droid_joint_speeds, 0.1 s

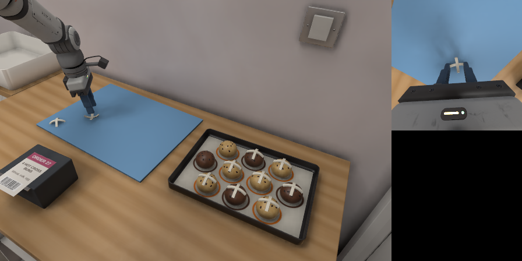R joints -28 55 76 -10 49 86, 653 288 53, 8 -10 -99, -78 -63 0, 32. Torso joints 556. Base. Camera 182 -363 558, 68 37 -63, 50 -86 4

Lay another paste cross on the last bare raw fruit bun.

[0.00, -0.01, 0.01, 0.00, 0.00, 0.00, 0.73, 0.000, 0.000, 0.000, 0.00]
